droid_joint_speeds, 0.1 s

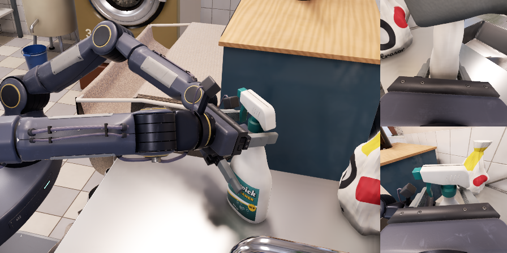R joints 3 47 28 51 17 32 -59, 756 -41 203, 67 69 -26, 72 -70 0, 80. L joints -7 57 20 54 7 22 -48, 760 -57 78, 65 -64 -41, -70 -71 0, 56. Torso joints 370. Camera 798 -726 645, -20 81 -55, 97 25 2

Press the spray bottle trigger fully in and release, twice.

[0.07, -0.10, 0.04, 0.14, 0.03, -0.02, -0.03, 0.28, 0.00, 0.00, 0.00, 0.00, 0.00, 0.00, 0.00, 0.13, 0.000]
